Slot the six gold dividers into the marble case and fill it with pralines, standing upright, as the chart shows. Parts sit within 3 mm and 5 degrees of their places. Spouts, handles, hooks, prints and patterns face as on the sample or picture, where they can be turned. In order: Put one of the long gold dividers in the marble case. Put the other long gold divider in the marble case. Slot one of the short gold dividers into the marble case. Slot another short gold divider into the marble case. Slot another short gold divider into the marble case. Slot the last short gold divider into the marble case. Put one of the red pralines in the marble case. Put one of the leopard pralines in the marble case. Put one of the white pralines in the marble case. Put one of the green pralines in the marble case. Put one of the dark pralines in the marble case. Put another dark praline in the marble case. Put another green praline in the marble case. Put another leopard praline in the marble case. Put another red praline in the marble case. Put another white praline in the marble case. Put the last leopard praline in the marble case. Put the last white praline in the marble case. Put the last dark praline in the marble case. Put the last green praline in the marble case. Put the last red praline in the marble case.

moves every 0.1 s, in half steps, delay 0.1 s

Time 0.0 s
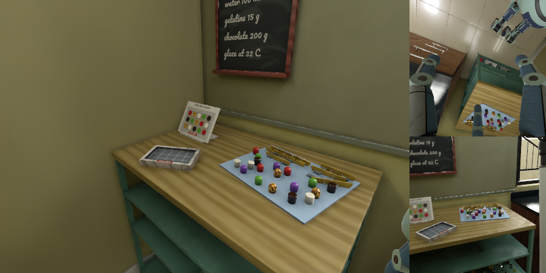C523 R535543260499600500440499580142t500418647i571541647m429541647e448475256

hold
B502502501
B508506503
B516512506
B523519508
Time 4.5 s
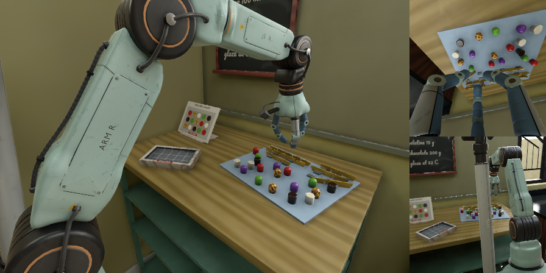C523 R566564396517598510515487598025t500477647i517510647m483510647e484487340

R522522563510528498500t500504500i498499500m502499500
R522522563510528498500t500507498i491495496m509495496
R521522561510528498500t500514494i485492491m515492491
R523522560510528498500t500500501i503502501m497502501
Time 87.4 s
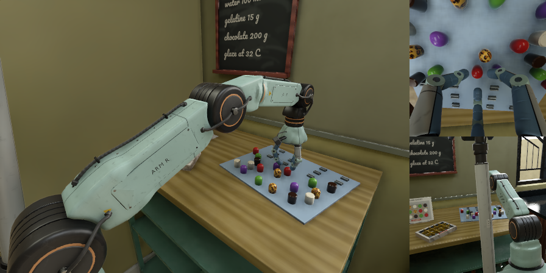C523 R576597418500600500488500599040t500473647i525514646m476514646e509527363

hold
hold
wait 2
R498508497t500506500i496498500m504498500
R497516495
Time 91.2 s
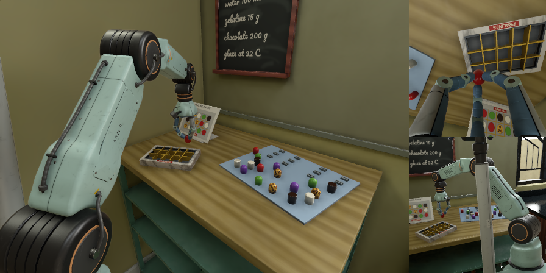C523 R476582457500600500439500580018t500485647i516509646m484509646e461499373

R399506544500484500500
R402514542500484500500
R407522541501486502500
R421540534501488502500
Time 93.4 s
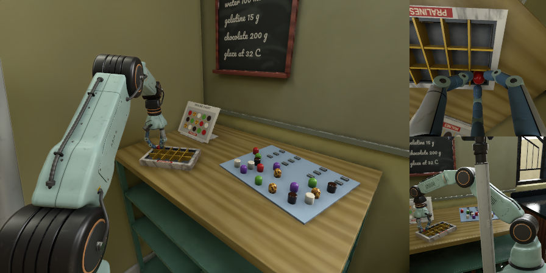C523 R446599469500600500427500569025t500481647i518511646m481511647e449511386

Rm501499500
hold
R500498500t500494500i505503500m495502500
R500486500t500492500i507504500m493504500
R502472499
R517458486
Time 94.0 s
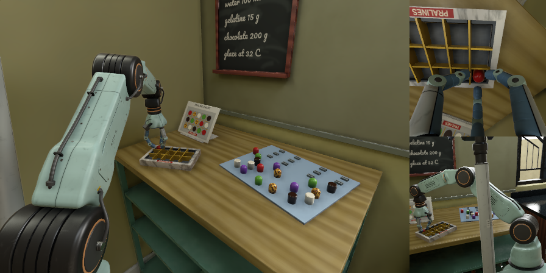C523 R446597470500600500427500569035t500474647i522513646m478513647e449511385

R536450472m499501500
R561454455500498500500
R576470441
R585482437498498501500
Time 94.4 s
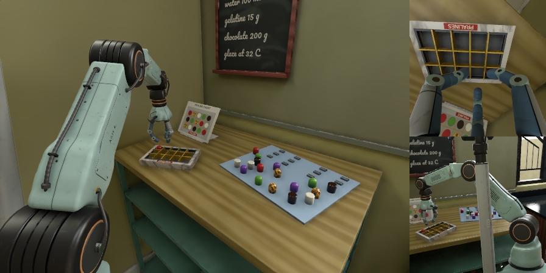C523 R456587462500600501427500568040t500472647i524514647m476514647e453503379

R585492437
R587496436499498498500
R585498437
R587500436500498500500
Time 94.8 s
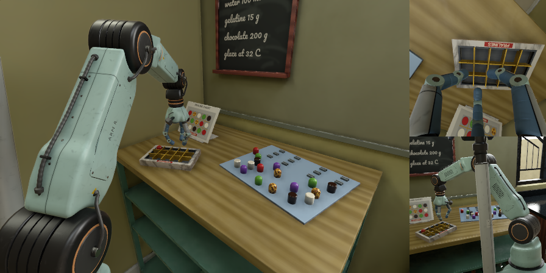C523 R475585449500600501426500567040t500472647i524514647m476514647e460495368

R587500436
R585500437499498498500
R587500436
R585500437499498498500
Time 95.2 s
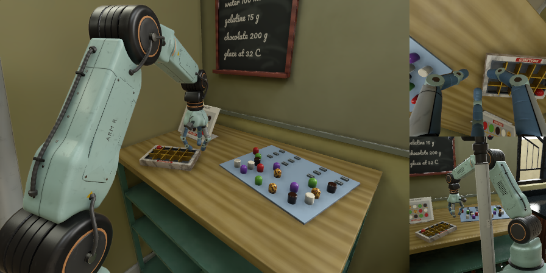C523 R495585435500600501425499566040t500472647i524514647m476514647e467490359

R585500437
R587500436497498500500
R585500437
R585500437499498498500
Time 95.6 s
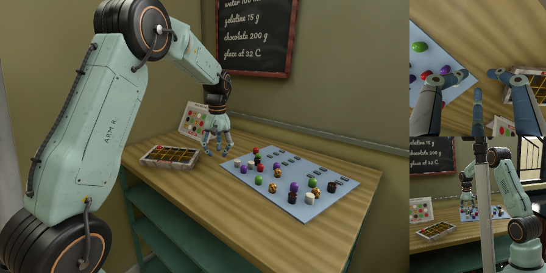C523 R514585421499600500424500565040t500472647i524514647m476514647e472488353

R584500436
R586502434500498500500
R587504436500496500500
R588510438
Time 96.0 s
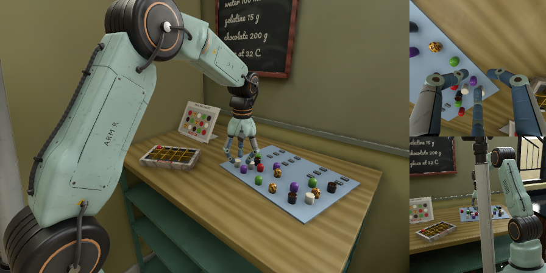C523 R533586407499600501423499564040t500472647i524514647m476514647e478488348

R582518440499498498500
R576528444
R566538451
R541540471
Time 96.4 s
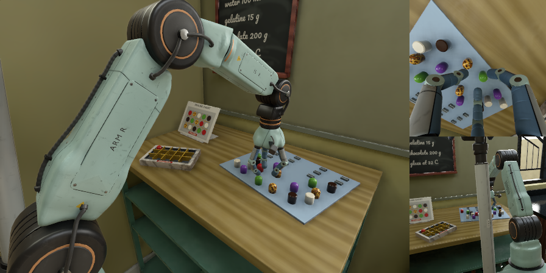C523 R551590395499600500422499562040t500472647i524514647m476514647e486492346

R516536488
R503524498
R500512500
hold
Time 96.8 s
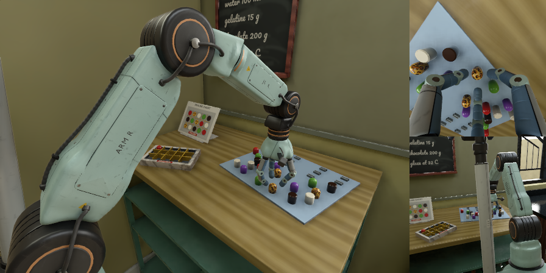C523 R555597392500600500422500563040t500472647i524514647m476514647e491495347

hold
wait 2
R501500502500498500500
hold
R500500500
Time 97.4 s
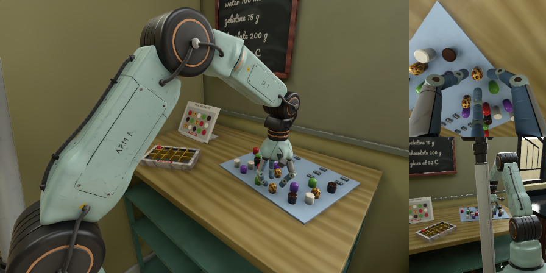C523 R555597392500600500421500562040t500472647i524514647m476514647e491495347

hold
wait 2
R500508500t500506500i496498500m504497500
R500518500
R500520500t500506500i496498500m504497500
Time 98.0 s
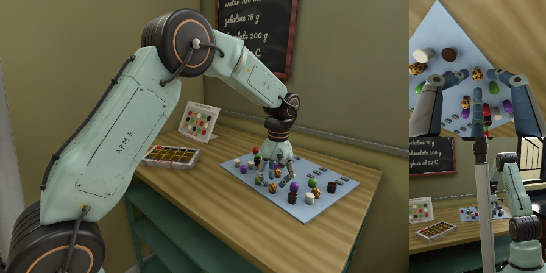C523 R554599392500600500421500562033t500476647i522513647m478512647e491495347

R500514500t500506500i496497500m505498500
R500508500t500506500i496497500m505498500
Rt500506500i496498500m505498500
Rt500506500i496498500m505497500
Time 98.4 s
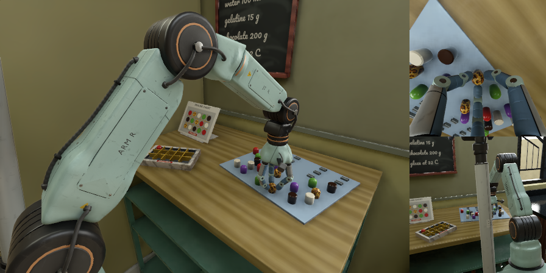C523 R555601392500600500421500562022t500483647i518510647m483510647e492496348

Rt500501500i496498500m500499500
Rt500502499i499500500m502498499
Rt500505498i495497498m506496497
R500498500t500506498i496498498
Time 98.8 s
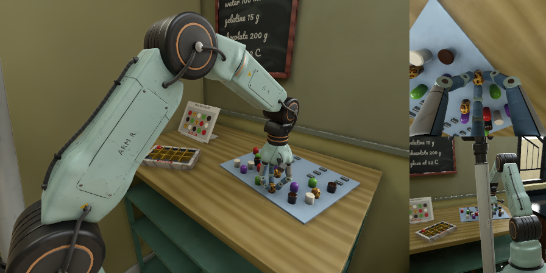C523 R555601392500600500421500562020t500484647i516509647m484510647e492496348

R500486500t500505498
R498468501
R492444506i496497498
R480428514
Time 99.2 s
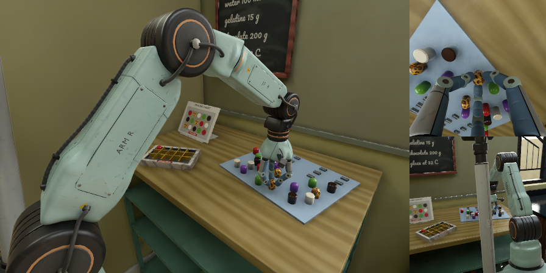C523 R554596392500600500421500562018t500485647i516510647m484510647e491495347

R457436533
R434452552
R422470563500498500500
R416484564
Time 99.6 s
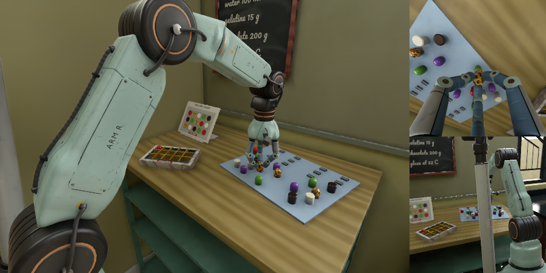C523 R541583403500600500421500561018t500485647i516509647m484510647e481489347

R416492564500498500500
R417496566
R415498567501498502500
R415500567501496502500
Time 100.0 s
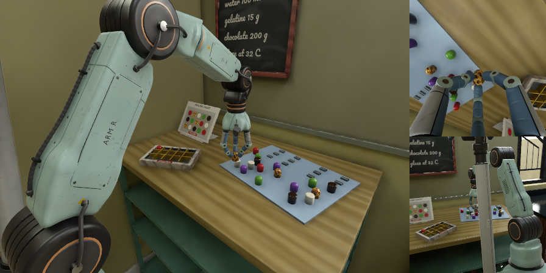C523 R524582415501600500420501561018t500485647i516509647m484510647e476488349

R417500566
R417500566501498502500
R416500564
R414500566501498502500
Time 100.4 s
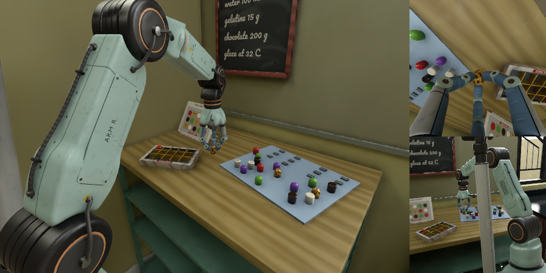C523 R503582431500600500419500559018t500485647i516509647m484510647e469489356

R417500566
R415500567501498502500
R417500566501496502500
R415502567
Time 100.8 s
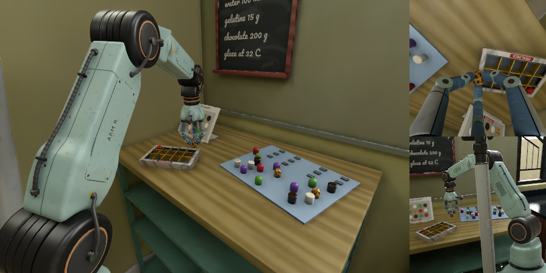C523 R487582443500600500418500558018t500485647i516509647m484510647e465491362

R414504566500498500500
R418508565500498500500
R417514566501498502500
R421524561501498502500
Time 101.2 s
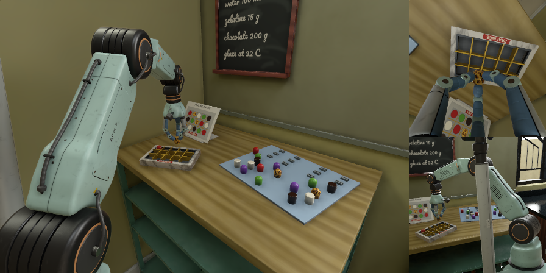C523 R466584459500600500417501556018t500485647i516509647m484510647e457500375

R437544549
R457560536
R478554518
R493540505
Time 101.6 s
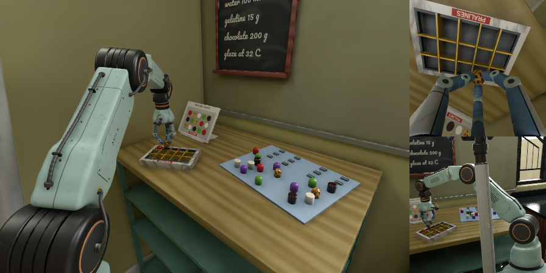C523 R455593467500600499417501556018t500485647i516509647m484510647e453507382

R500524500
R502512499
R500504500
hold
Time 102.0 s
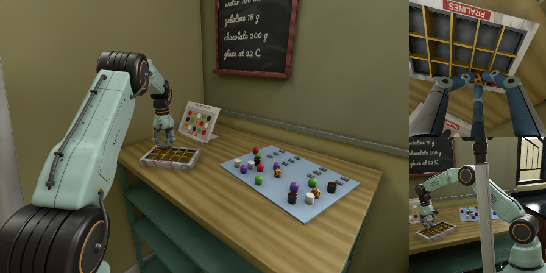C523 R455598467500600500417500556018t500485647i516509647m484510647e453509384

R500500500
R502500499500498500500
hold
hold
hold
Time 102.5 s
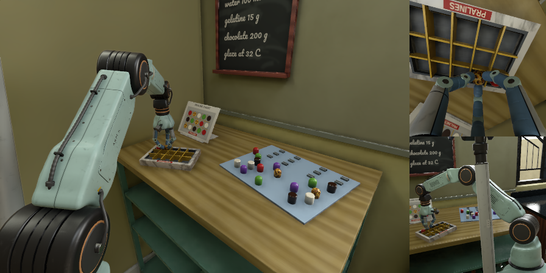C523 R455598467500600500416500555018t500485647i516509647m484510647e453509384

R500502500t500502499i498499499m503498499
R501504502t500499500i499500500m501500500
R501504502t500498500i502501500m498501500
Rt500496500i503502500m497502500
Rt500497500i503502500
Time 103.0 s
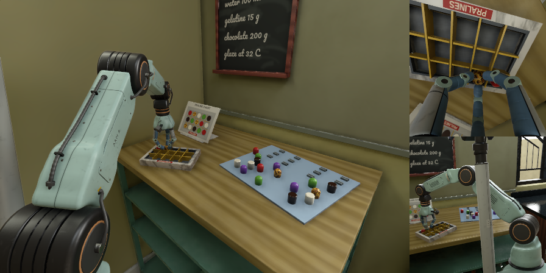C523 R456599467500600500416500555023t500483647i517510647m483511647e453509384

Ri501501500m499501500
Ri499500500
hold
Rm500499500
hold
R500498500t500494500i504502500m496502500
R500488500t500491500i507503500m494503500
R503474498m495503499
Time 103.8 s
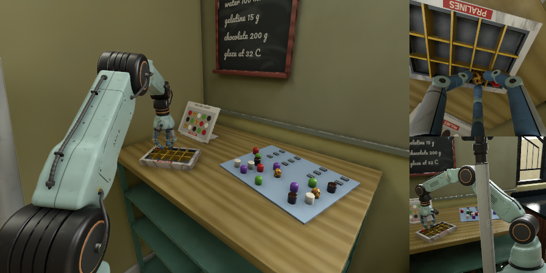C523 R456599467500600500416500555027t500479647i518511647m481512647e453509384

R517458490
R539448482
R565456471
R584470463t500500499
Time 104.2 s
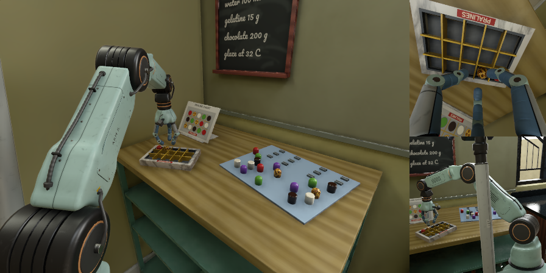C523 R460590465500600500416500555040t500472647i524514647m476514646e455506381

R593482459
R595490458
R595496458
R595498458
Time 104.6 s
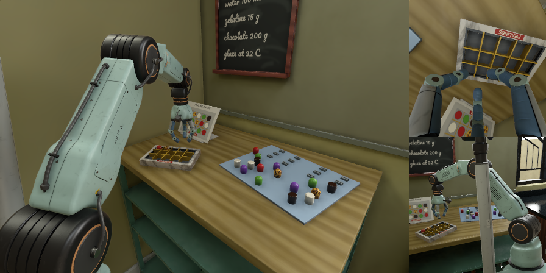C523 R482585456500600500416499555040t500472646i524514647m476514646e465500372

R598500458
R595500458
R595502458
R597506456
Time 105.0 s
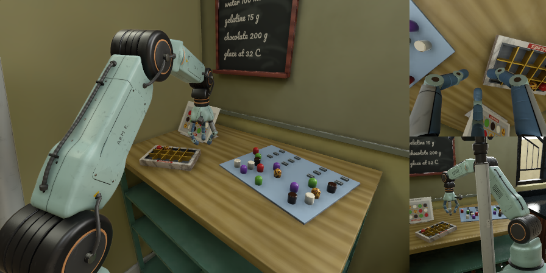C523 R501585448499600500416499555040t500472646i524514647m476514646e471499369

R595512458
R593518459
R584528463
R570536470
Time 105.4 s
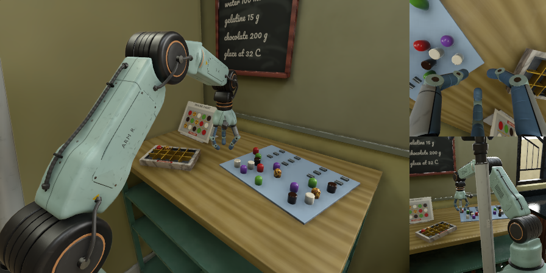C523 R522588439499600500416499555040t500472646i524514647m476514646e480501366

R543540482
R517534493
R502522499
R498510501
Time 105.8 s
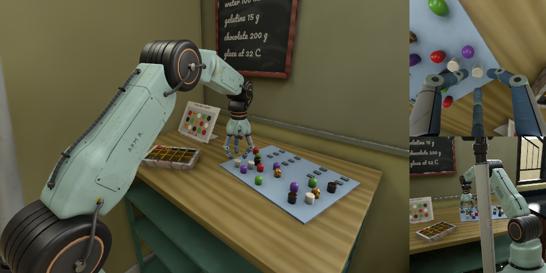C523 R532596434499600500416499555040t500472646i524514647m476514646e485505367

R500504500
hold
hold
hold
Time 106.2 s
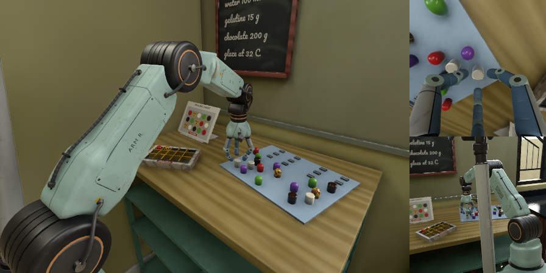C523 R532597435500600500416500555040t500472646i524514647m476514646e485505367

hold
R499508498t500504500i495497499m504497500
R499516496
R500518497t500504500i495497500
R500516500t500504500i496498500m504498500
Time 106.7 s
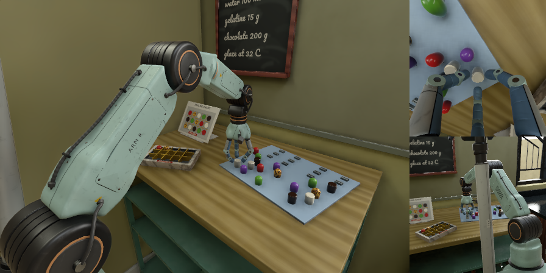C523 R532599434500600500416500555032t500475646i521512646m479512646e485505367

Rt500504500i496498500m504498500
Rt500504500i496498500m504498500
R500500500t500504500i496498500m504498500
Rt500499500i498499500m504497500
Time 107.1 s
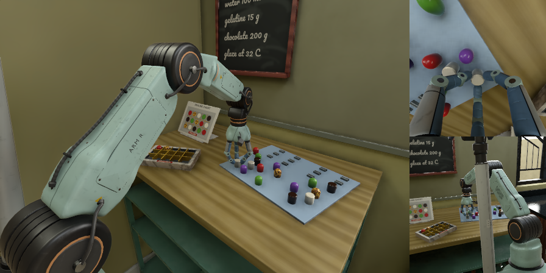C523 R532601434500600500416500555023t500480647i516510647m483510647e486506367

Rt500502499i497498498m503498498
Rt500504498i494496497m505497497
R500498500t500505498i494497497
R500486500
R498470501i495497498
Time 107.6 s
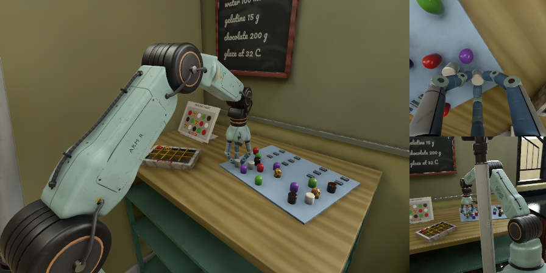C523 R532601434500600500416500555022t500480646i516509646m484509646e486506367

R492448503
R481430508
R453434521
R427452535
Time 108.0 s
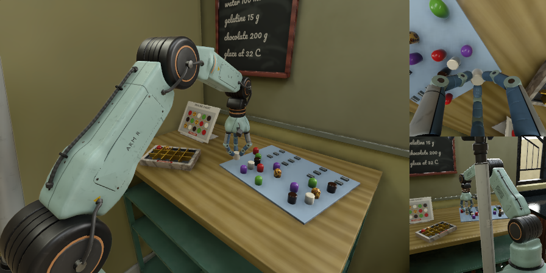C523 R530590435500600500416500555022t500480646i516509646m484509646e483502365

R412470542
R407482546
R405492545
R405496545
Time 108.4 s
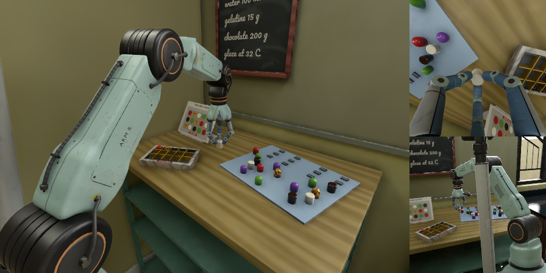C523 R512582443500600500416500555022t500480646i516509646m484509646e475499367

R405498545
R407502546
R407506546
R405508545
